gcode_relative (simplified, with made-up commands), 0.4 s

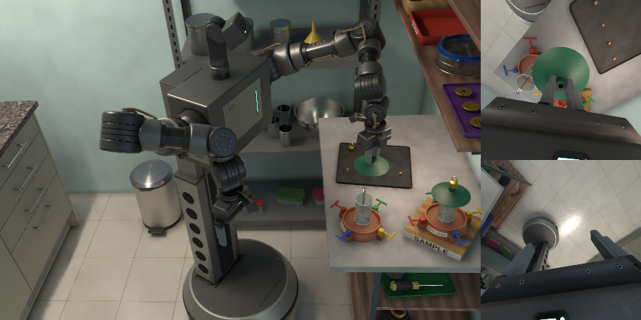R 376 -402 318, 0 0 -100, 0 -100 0, 110. L 537 169 225, 0 0 -100, 40 92 0, 20. Base. Camera 1011 -1126 1321, -49 61 -62, 81 57 -9

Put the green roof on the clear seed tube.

T2 G91 G1 X10.2 Y-30.1 Z14.4 A0.0 B0.0 C0.0 S13.1
